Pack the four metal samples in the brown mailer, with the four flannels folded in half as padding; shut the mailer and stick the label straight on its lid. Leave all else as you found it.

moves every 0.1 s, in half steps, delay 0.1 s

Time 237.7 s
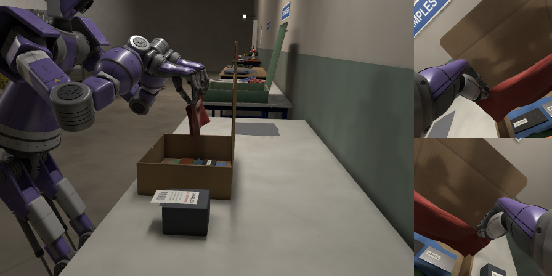C514 R490542522536593497593464491000t514537625i522548625m504548625r487547622e420538464 L496542579536593497407536509000t514462625i522451625m504451626r487453621e432559630

hold
hold
hold
hold
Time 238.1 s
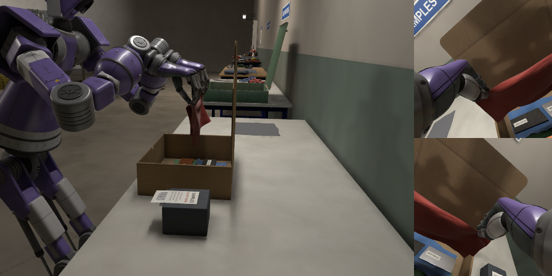C514 R490542522536593497593464491000t514537625i522548625m504548625r487547622e420538464 L496542579536593497407536509000t514462625i522451625m504451626r487453621e432559630

hold
hold
R508508499 L508508499
R518518497500500498500 L520518496500500498500
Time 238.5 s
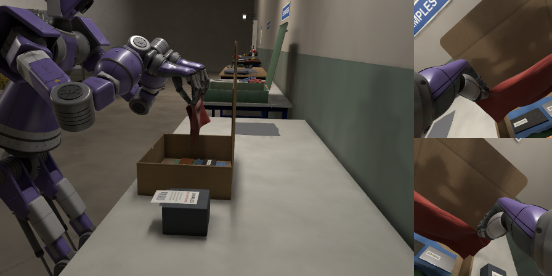C514 R490542522536593497593464491000t514537625i522548625m504548625r487547622e420538464 L496542579535593497407536509000t514462625i522451625m504451626r487453621e432559629

R530528496500500496500 L530528496500500496500
R536534493500500496500 L536534495500500496500
R538534495500500494500 L536536495500500494500
R538536495 L536536495
